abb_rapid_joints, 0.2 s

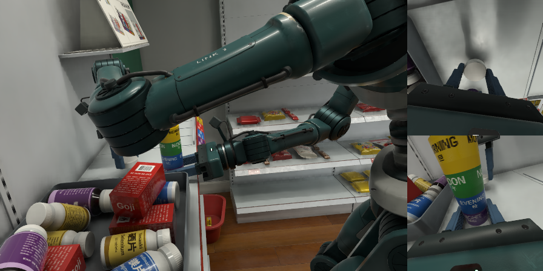R joints 22 -3 -72 86 -45 -36 67, 426 219 898, 76 63 -17, 64 -77 0, 48. L joints 63 42 -62 83 -110 96 52, 527 266 926, 0 -1 -100, 29 -96 1, 49. Torso joints 432. Base. Camera -26 646 1202, 59 -73 -34, -80 -60 -8
T_ROB_R: MoveAbsJ [21.7,-2.6,-71.6,86.2,-45.5,-35.9,66.7], vmax, fine, tool0;
T_ROB_R: g_MoveTo 48.1;
T_ROB_L: MoveAbsJ [63.2,42.0,-61.7,83.0,-110.2,96.2,52.0], vmax, fine, tool0;
T_ROB_L: g_MoveTo 48.9;
Set_torso [432.5];
Set_base [0.0,0.0,0.0];

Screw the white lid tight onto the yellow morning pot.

T_ROB_R: g_MoveTo 38.4;
T_ROB_L: MoveAbsJ [65.4,42.1,-59.4,84.9,-109.1,100.9,67.0], vmax, fine, tool0;
T_ROB_L: g_MoveTo 41.0;
Set_base [0.0,-0.1,0.0];
